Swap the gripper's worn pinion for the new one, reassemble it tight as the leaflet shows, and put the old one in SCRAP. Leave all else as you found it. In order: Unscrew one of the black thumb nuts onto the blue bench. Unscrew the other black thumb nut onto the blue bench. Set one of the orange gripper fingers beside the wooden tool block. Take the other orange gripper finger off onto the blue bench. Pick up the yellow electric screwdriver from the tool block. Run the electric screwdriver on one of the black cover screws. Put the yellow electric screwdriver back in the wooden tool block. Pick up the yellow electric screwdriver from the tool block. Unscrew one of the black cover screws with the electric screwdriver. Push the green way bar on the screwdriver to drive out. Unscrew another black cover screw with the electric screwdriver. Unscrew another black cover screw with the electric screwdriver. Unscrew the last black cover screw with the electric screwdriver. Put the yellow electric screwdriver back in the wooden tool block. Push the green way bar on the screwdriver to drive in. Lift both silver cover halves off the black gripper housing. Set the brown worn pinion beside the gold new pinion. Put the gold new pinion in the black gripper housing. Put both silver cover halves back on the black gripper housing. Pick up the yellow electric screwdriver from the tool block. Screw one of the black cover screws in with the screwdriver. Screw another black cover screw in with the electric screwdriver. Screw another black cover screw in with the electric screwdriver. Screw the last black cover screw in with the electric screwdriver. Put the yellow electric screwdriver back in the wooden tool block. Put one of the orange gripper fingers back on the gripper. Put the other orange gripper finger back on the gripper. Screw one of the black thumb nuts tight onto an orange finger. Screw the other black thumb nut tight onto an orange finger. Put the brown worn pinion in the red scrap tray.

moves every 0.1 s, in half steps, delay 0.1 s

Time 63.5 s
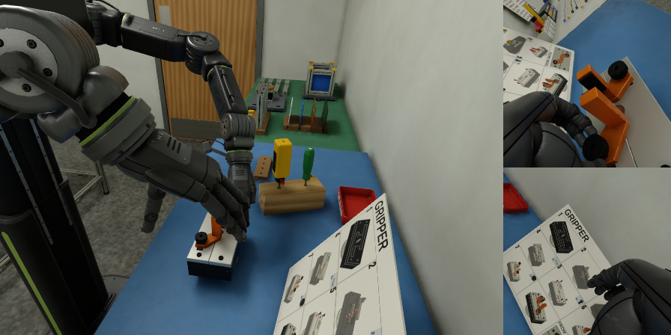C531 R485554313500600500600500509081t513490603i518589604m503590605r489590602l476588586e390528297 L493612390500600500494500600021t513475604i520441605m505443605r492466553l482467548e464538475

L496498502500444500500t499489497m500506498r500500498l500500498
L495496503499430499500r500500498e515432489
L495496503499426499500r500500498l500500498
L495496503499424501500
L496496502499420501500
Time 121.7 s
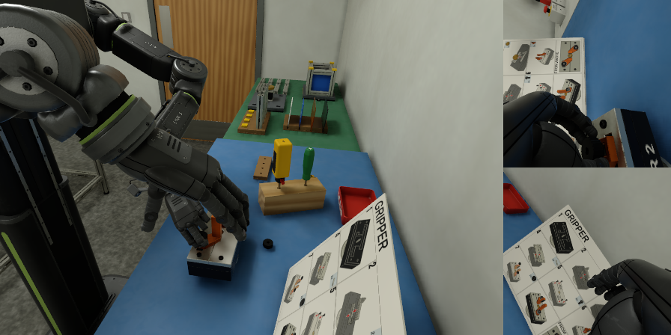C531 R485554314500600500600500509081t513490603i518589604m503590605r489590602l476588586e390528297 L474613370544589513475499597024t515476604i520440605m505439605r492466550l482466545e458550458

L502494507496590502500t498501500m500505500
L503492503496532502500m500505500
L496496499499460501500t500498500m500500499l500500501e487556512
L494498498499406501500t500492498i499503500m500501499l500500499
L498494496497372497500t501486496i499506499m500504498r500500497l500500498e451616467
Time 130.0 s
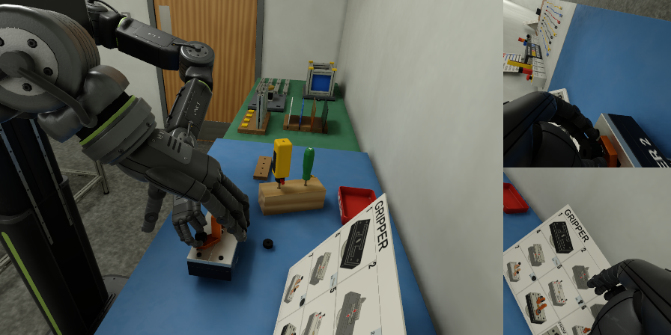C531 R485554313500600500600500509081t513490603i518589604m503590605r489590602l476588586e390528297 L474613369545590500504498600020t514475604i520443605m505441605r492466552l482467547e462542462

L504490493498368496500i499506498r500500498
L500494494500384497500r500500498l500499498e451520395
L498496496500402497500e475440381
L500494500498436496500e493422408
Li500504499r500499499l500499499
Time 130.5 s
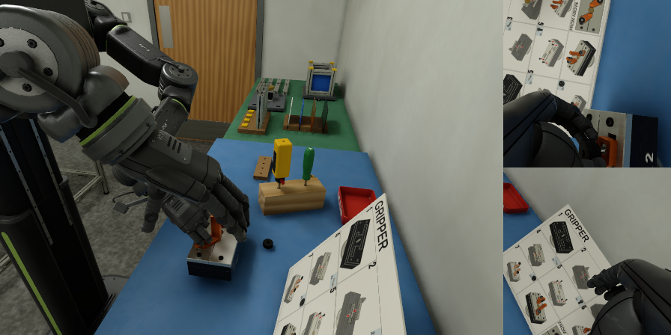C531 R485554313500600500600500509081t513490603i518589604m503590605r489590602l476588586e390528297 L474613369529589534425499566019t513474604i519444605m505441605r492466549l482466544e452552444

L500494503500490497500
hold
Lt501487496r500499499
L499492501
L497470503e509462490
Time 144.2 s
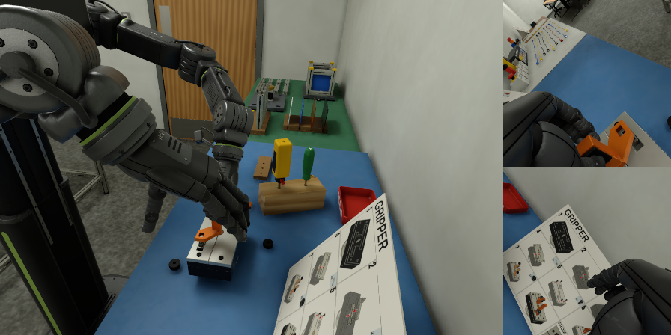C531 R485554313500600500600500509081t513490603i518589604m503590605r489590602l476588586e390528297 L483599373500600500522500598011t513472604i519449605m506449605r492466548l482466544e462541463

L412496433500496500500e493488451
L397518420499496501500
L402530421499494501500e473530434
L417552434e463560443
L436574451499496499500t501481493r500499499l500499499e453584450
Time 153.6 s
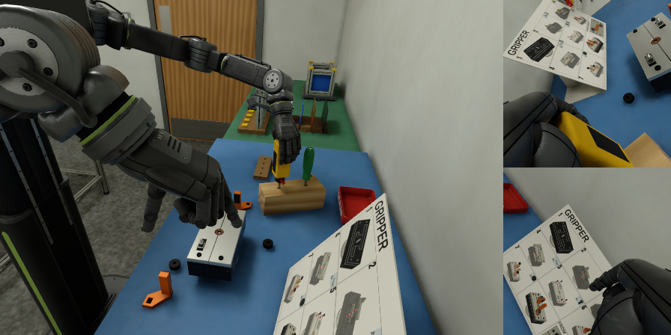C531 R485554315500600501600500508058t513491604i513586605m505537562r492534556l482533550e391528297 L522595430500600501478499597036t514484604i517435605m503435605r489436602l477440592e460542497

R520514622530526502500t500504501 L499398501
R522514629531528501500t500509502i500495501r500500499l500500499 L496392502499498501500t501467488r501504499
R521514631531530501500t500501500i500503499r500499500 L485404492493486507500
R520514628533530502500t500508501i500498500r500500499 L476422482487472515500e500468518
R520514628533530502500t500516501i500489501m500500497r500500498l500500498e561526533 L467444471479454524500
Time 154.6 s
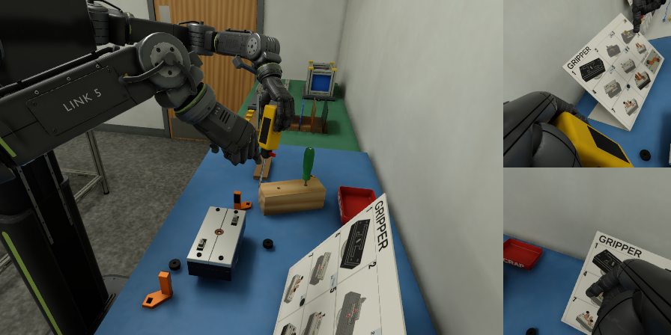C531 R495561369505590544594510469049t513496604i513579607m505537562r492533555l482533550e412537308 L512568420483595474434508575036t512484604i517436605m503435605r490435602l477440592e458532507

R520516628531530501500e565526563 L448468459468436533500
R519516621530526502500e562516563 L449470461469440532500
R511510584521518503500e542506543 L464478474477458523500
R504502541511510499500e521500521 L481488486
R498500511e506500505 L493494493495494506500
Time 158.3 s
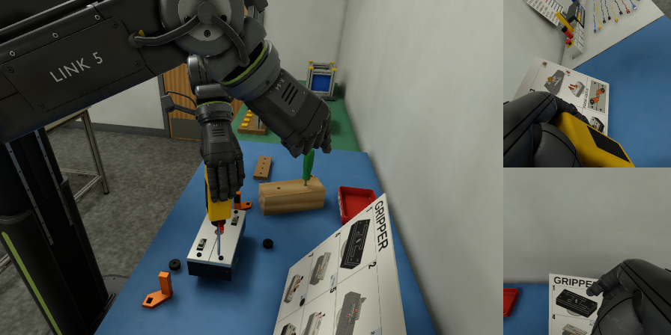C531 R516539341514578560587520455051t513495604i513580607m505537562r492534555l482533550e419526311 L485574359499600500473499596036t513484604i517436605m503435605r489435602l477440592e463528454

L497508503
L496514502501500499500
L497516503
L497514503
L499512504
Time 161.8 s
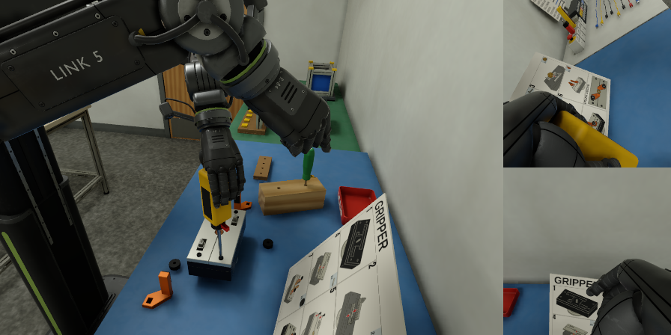C531 R516539341514579560587520455051t513495604i513580607m505537562r492534555l482533550e419526311 L485577359501600501470499595034t525483604i516434605m504439605r490444602l477440592e463529454

L495464503
L495476503t493469489i501521496m500507498r499500500
hold
L490482505
L492482503
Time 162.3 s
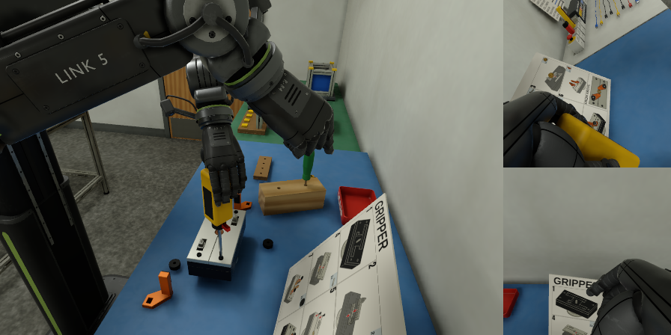C531 R517539341514579560587520455051t513495604i513580607m505537562r492534555l482533550e419526311 L486575359501600502471499596035t524483604i516433606m504438605r489443602l477440592e463527454

hold
hold
L497476503497506503500
L500472503498506506500
L502478504498506506500
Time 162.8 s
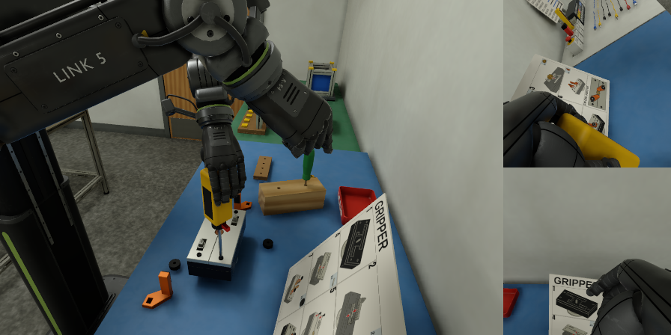C531 R517539341514579560587520455051t513495604i513580607m505537562r492534555l482533550e419526311 L486575359500600502473499596035t525482604i515433606m503438605r489443602l477440592e463527454

R493496505 L499486504
L495494506
L493500505
L493502505
hold
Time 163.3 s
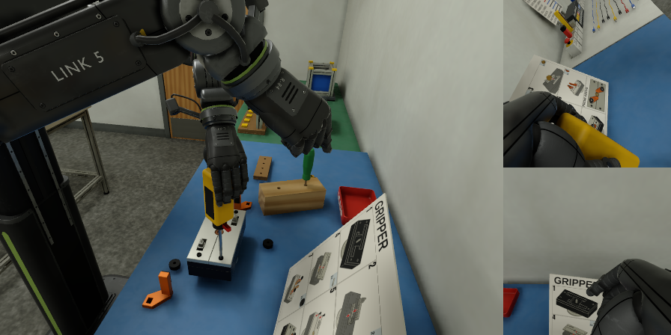C531 R516539341514579560587520455051t513495604i513580607m505537562r492534555l482533550e419526311 L487575359499600501474499596034t525483604i515433606m503438605r489443602l477440592e463528454

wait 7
L497498503
hold
hold
hold
hold
L496496504
hold
hold
hold
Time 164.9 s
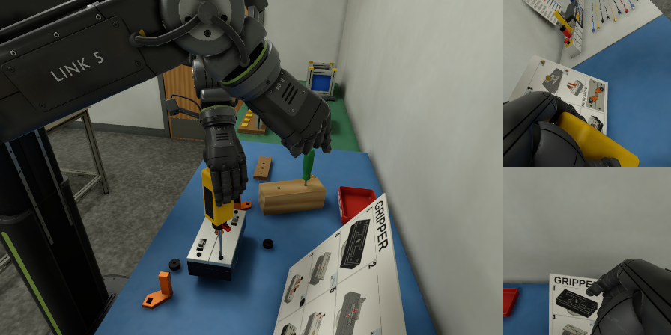C531 R517539341514579560587520455051t513495604i513580607m505537562r492534555l482533550e419526311 L486576359498600501474499597034t525482604i515433606m503438605r489443602l477440592e463529454

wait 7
L497494503500504503500
hold
hold
hold
L495470503500502500500
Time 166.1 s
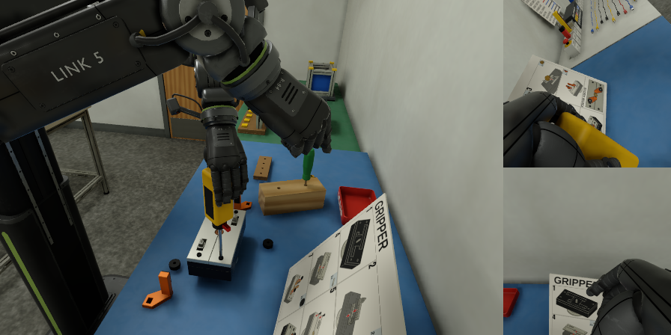C531 R517539341514579560587520455051t513495604i513580607m505537562r492534555l482533550e419526311 L486576359497600501475499597034t525482604i515433606m503438605r489443602l477440592e463529454

L495450503
hold
L493464505
L491488508
Lt497469488r501505499
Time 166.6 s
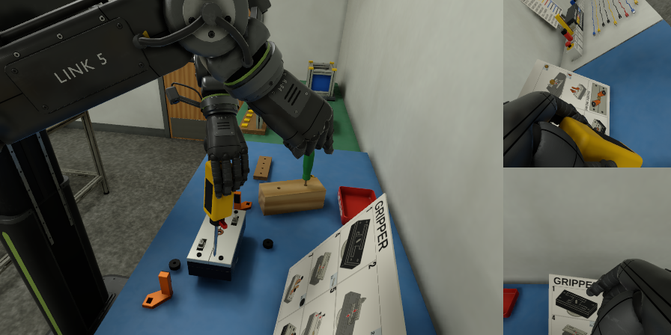C531 R517539341514579560587520455051t513495604i513580607m505537562r492534555l482533550e419526311 L486570359498600501475499597036t521483605i517433606m504437605r489441602l477440592e463526454

L500504503
Lt499469488i500522495m500509497
hold
hold
Lt500468488r501503499
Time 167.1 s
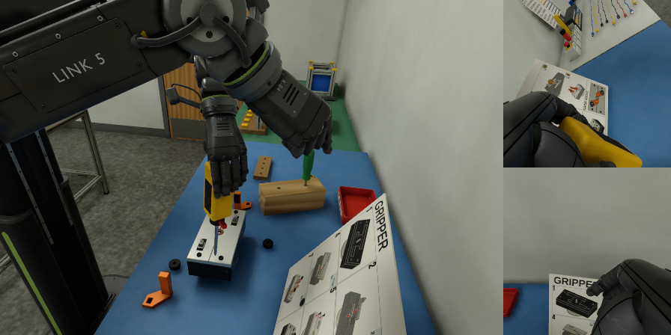C531 R517539341514578560587520455051t513495604i513580607m505537562r492534555l482533550e419526311 L486571359497600501475498597036t521483605i516433606m504437605r489442602l477440592e463527454

L495494506499498499500
L496494507
hold
hold
hold
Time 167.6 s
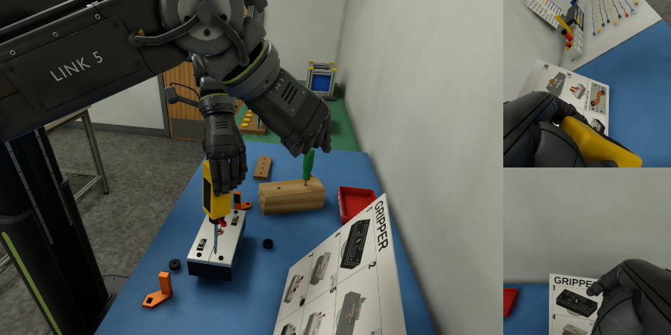C531 R516539341514579560587520455051t513495604i513580607m505537562r492534555l482533550e419526311 L486571359498600500475499597035t522483604i516433606m504437605r490442602l477440592e463527455

hold
L496502502502498494500t500469488m500508498r500503499
L497512500505498488500
L499518499e497496489
L497520500502498494500
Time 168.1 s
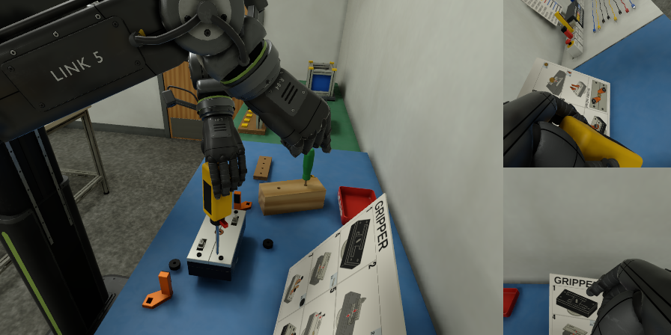C531 R516539341514579560587520455051t513495604i513580607m505537562r492534555l482533550e419526311 L486572359501600502474498596035t524482604i516433606m503437605r489443602l477440592e463526454

L497522503
L496522504
L498524506
Lt495471490i501523495
Lt491471490
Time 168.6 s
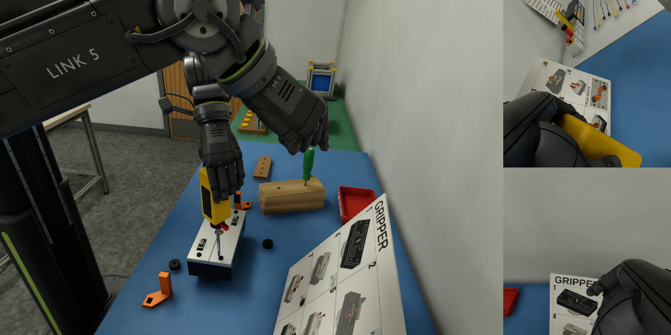C531 R516539342514579560587519455051t513495604i513580607m505537562r492534555l482533550e419526311 L485574359503600502473499596033t527481603i515433606m503438605r490444601l477440592e463526453

hold
hold
hold
Lt486473491i505522496r500499500
hold
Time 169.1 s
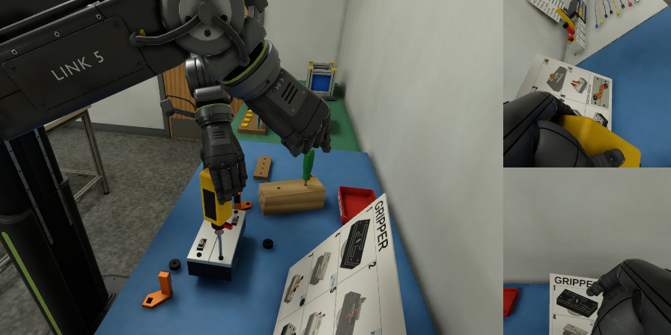C531 R516539341514579560587520455051t513495604i513580607m505537562r492534555l482533550e419526311 L486575359503600502471499596030t532479602i512432605m502440604r490445601l477440592e463527453

hold
Lr500501500
hold
L497512503
Lr500499500
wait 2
Lm501505499r500501500
L496512504
hold
Lr500499500
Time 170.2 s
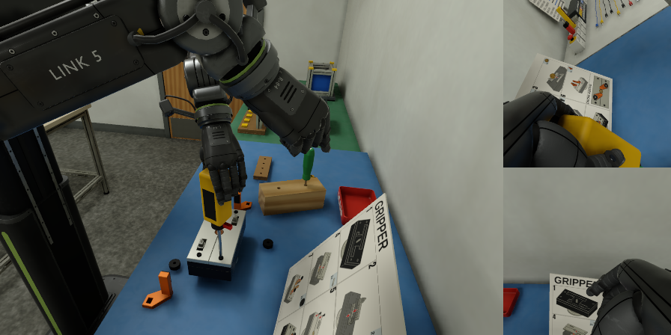C531 R516539341514579560587520455051t513495604i513580607m505537562r492534555l482533550e419526311 L486575359503600502471499596031t532479602i513432605m502440604r490445601l477440592e463527453

hold
hold
Lr500501500
L498510506
hold
Lr500499500
hold
hold
L496510504r500501500
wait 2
L496484504r500499500
L496464504
hold
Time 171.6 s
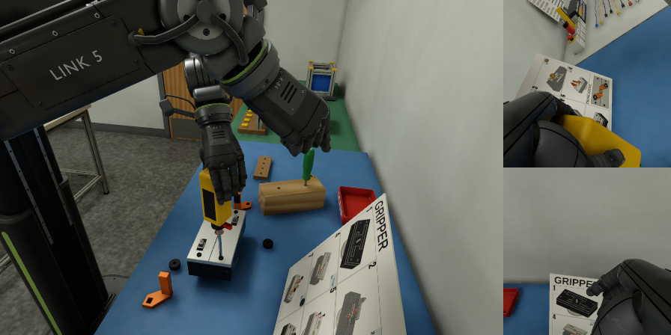C531 R516539341514579560587520455051t513495604i513580607m505537562r492534555l482533550e419526311 L486575359503600503471498596031t532479602i513432605m502440604r490445601l477440592e463526453

L495474503i504523495r500501500
L490478505
hold
Lr500499500
hold
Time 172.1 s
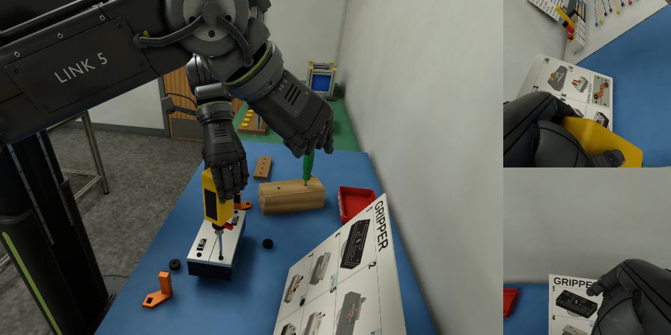C531 R517539341514579560587520455051t513495604i513580607m505537562r492534555l482533550e419526311 L487574359504600503471498596031t532479603i513432606m502439605r490445601l477440592e463526454

hold
L492472506497506503500
L493468507497508503500r500502500
L493474507
L493484507
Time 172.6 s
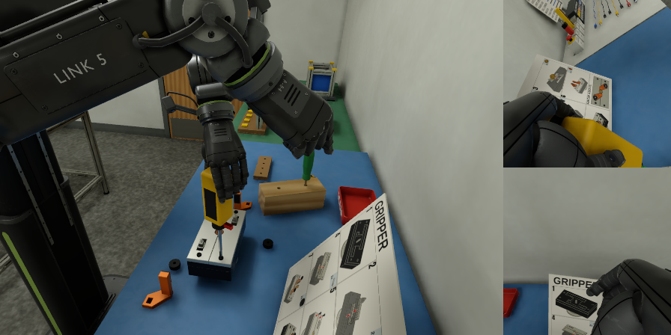C531 R517539341514578560587520455051t513495604i513580607m505537562r492534555l482533550e419526311 L487574359503600503473498596031t532479603i513432606m502439605r490445601l477440592e463526454

L493494507r500497501
L492500506
L492502506
hold
Lr500501499
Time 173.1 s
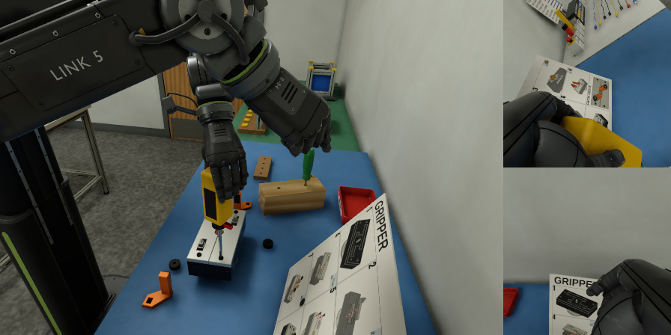C531 R516539341514579560587520455051t513495604i513580607m505537562r492534555l482533550e419526311 L487574359503600502473499596031t532479603i513432606m502439605r490443602l477440592e463527454

hold
hold
Lr500502500
hold
L496498504
Lr500498501
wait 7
L496496504
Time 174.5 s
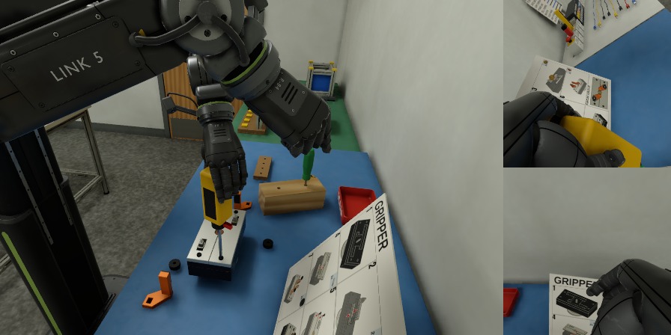C531 R516539341514579560587520455051t513495604i513580607m505537562r492534555l482533550e419526311 L487574360503600502473499596031t532479603i513432605m502439604r490443602l477440592e463527454

hold
hold
L496496504499504501500
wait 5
L496494502
hold
hold
hold
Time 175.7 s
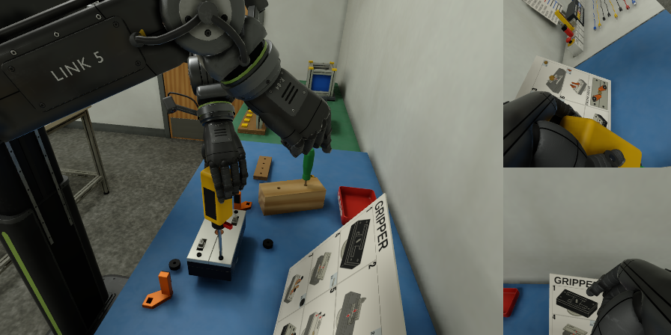C531 R517539341514579560587520455051t513495604i513580607m505537562r492534555l482533550e419526311 L487574360503600502474499596031t532479603i513432605m502439605r490443602l477440592e463527454

L495470503
L496450504
hold
L493458505e501478496
L489472506499504501500
hold
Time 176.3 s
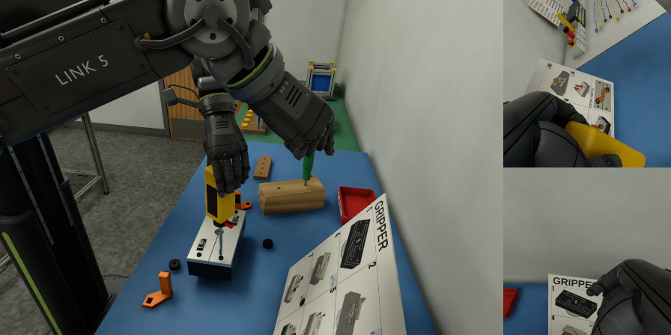C531 R517539341514578560587520455051t513495604i513580607m505537562r492534555l482533550e419526311 L487569359503600501474499597034t525481604i516431606m502437605r490443602l477440592e464524455

Lt497470488i500523495r500501499
Lt499469488
hold
Lt500469488r500504499
hold
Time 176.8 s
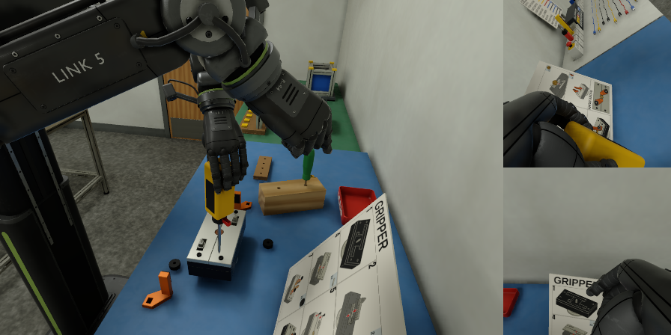C531 R517539341514578560587520455051t513495604i513580607m505537562r492534555l482533550e419526311 L487569359502600502475499597035t522482604i517432606m502437605r489442602l477440592e463524454

L492498503500498497500t501469488r500503500
L490506502500496494500r501500500
L490512499499496492500i499523495r500498500
L494518500
L496520502t498470489r500501500
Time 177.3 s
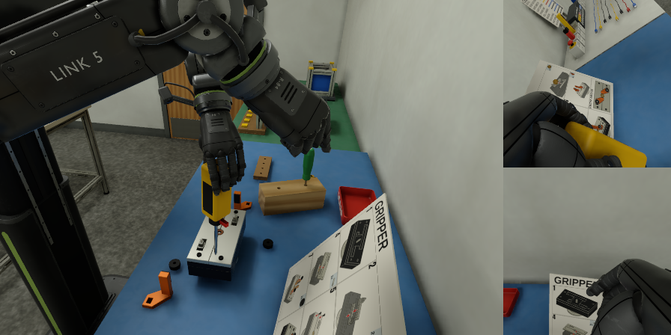C531 R516539341514579560587520455051t513495604i513580607m505537562r492534555l482533550e419526311 L486570359504600502474500596034t527481604i516432606m503438605r490443602l477440592e463524455

L497522503t497471489r500503499
L496518504
Lr500501500
hold
hold
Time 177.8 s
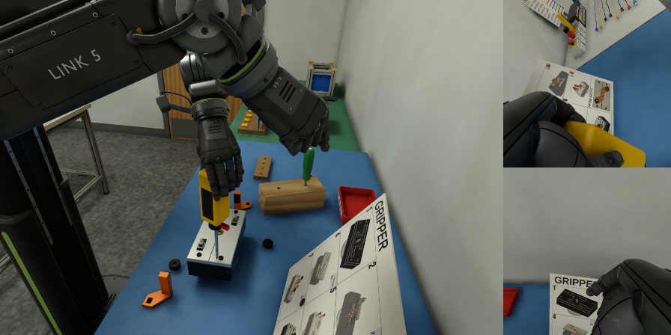C531 R516539341514579560587519455051t513495604i513580607m505537562r492534555l482533550e419526311 L485573359506600501473501596032t530480603i515431605m502439604r490445601l477440592e463525455

Lt493473491r500498501
hold
hold
hold
hold
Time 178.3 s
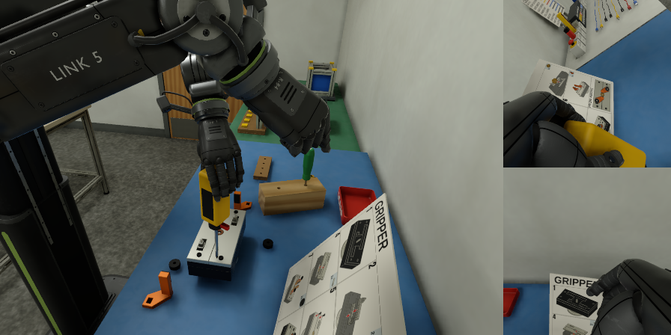C531 R516539341514579560587520455051t513495604i513580607m505537562r492534555l482533550e419526311 L485573359506600501473501596032t530479602i514431605m502439604r490443602l477440592e463526455

hold
L502512504
Lt491474491i502524495r500499500
hold
hold
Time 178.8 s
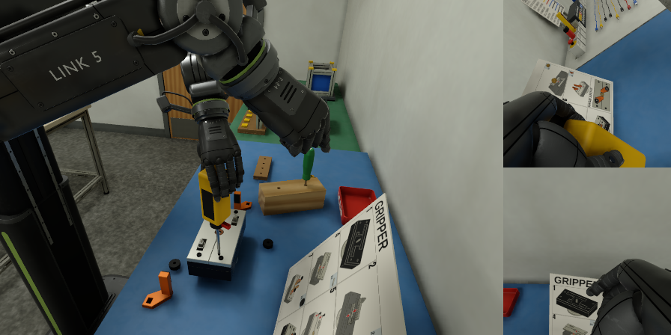C531 R516539341514579560587520455051t513495604i513580607m505537562r492534555l482533550e419526311 L485573359506600501473501596032t530479602i515431605m502439604r490443602l477440592e463526454

L499510504r500501499
hold
hold
Lt492473491r500502500
hold
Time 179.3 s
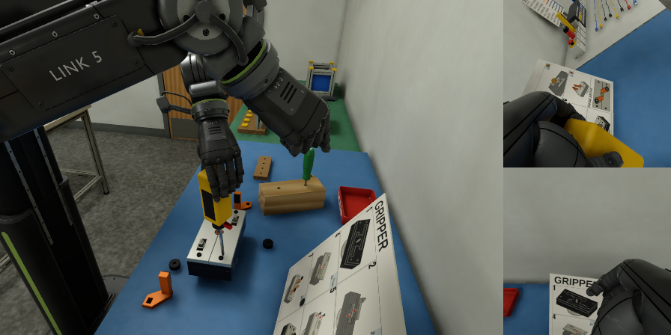C531 R516539341514579560587520455051t513495604i513580607m505537562r492534555l482533550e419526311 L485573359506600501473501596032t529480603i515431605m502439604r490444601l477440592e463526454

hold
Lr500498500
L500508506
hold
Lt494472490m501506499r500502500
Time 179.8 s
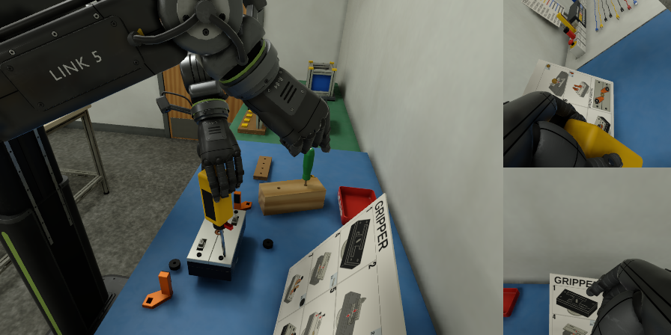C531 R516539341514579560587520455051t513495604i513580607m505537562r492534555l482533550e419526311 L485573359506600501473501596033t528480603i515431605m502438604r490443602l477440592e463526454

hold
hold
Li501523495r500498500
hold
hold
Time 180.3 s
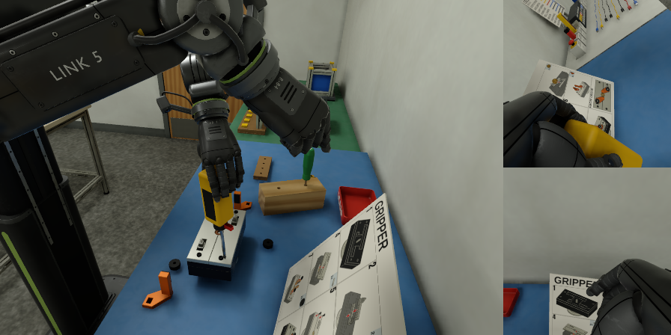C531 R516539341514579560587520455051t513495604i513580607m505537562r492534555l482533550e419526311 L485573359506600500473501596033t528480603i515431605m502438604r490444602l477440592e463526455

Lt495472490r500502500
hold
hold
Lr500498500
hold
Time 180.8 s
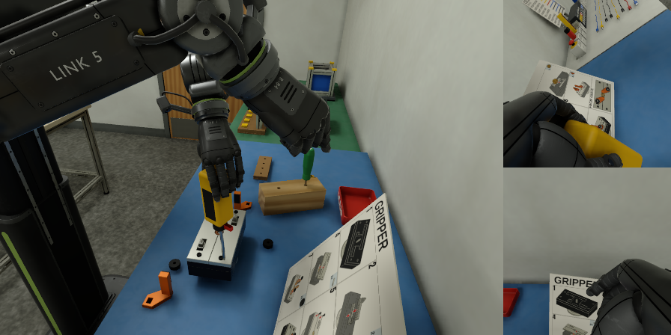C531 R516539341514579560587520455051t513495604i513580607m505537562r492534555l482533550e419526311 L485573359506600500473501596033t528480603i515431605m502438604r490445602l477440592e463526455

hold
Lr500502500
hold
hold
Lt496472490r500498500
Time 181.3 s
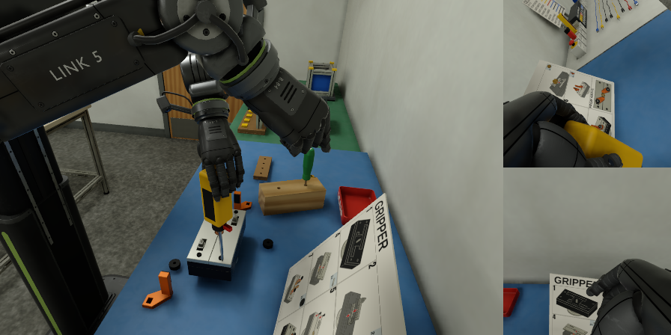C531 R516539341514579560587520455051t513495604i513580607m505537562r492534555l482533550e419526311 L485573359506600500473501596033t528480603i515431605m502438604r490445602l477440592e463526455

hold
hold
Lr500501500
Lr500503500
hold
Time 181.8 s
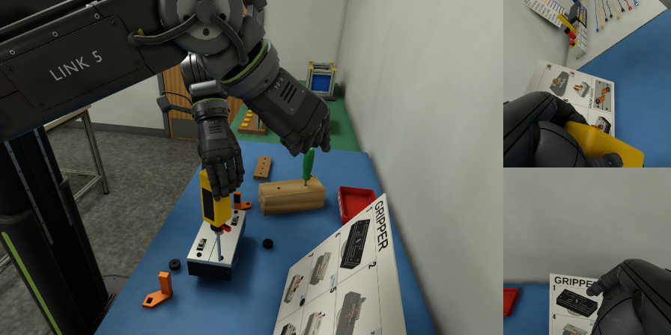C531 R516539341514579560587520455051t513495604i513580607m505537562r492534555l482533550e419526311 L485573359506600500473501596033t528480603i515431605m502438604r490443602l477440592e463526455

Lr500499500
Lr500496501
hold
Lr500500499
hold
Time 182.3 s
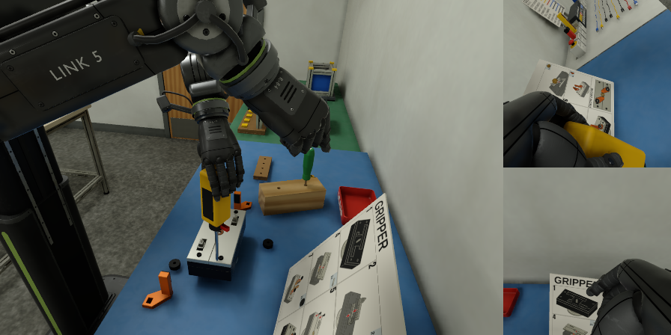C531 R516539341514579560587520455051t513495604i513580607m505537562r492534555l482533550e419526311 L485573359506600501473501596033t529480603i515431605m502439604r490442602l477440592e463526455

Lr500503499
hold
hold
hold
Lr500499501
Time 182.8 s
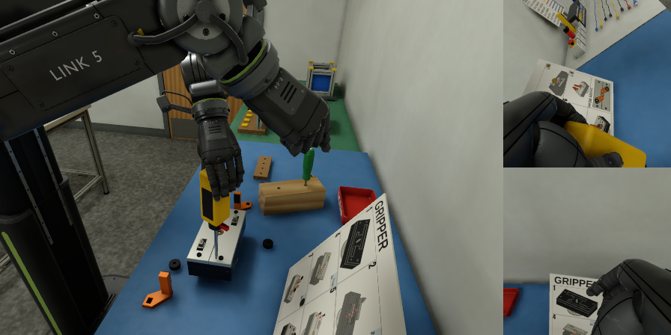C531 R516539341514579560587520455051t513495604i513580607m505537562r492534555l482533550e419526311 L485573359506600501473501596033t529480603i515431605m502439605r490445601l477440592e463525454

hold
hold
Lr500498500
hold
hold
